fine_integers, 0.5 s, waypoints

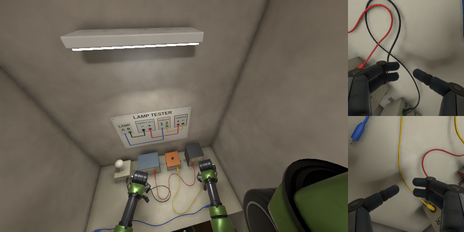R 351 -292 922, 15 13 -98, 67 72 20, 24, tips 0 -21 129, 12 20 130, -12 20 130. L 370 131 922, 14 -15 -98, -63 75 -21, 25, tips 0 22 129, 12 -20 130, -12 -20 130. Base. Camera 113 -18 1843, 72 -16 -68, -22 -98 0
35062,-29236,92237,11177,28297,2709,2436,0,-2125,12941,1151,2038,13042,-1151,2004,13045,37002,13105,92237,-10413,28626,-2957,2459,0,2150,12924,1151,-2022,13021,-1151,-2015,13032,0,0,0

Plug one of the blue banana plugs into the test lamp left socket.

26261,-27608,92081,19024,23383,1826,2462,0,-2156,12901,1152,2093,13048,-1152,1988,13033,28888,33136,92152,-17982,24732,-1151,2491,0,2225,12931,1152,-2078,13021,-1151,-2093,13033,19,8,5
